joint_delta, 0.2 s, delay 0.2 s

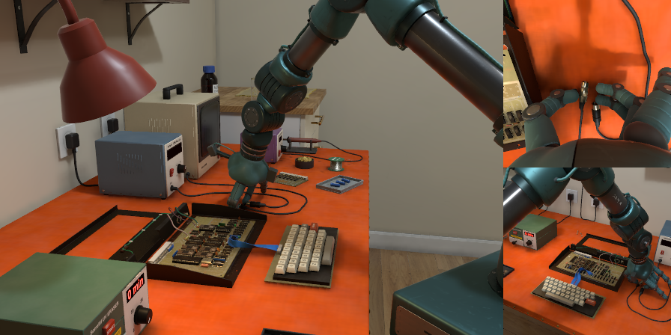R joints -13 47 97 -1 16 63, 687 156 5, 32 9 -94, 62 -77 14, 25, tips 0 -23 128, 35 102 129, 12 21 131, -12 21 131, -35 102 129. Camera -307 740 429, 81 -51 -27, -53 -85 0

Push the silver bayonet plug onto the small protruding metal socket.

R500501500500499499488t500505500i500500500m500492500r500492500l500500500
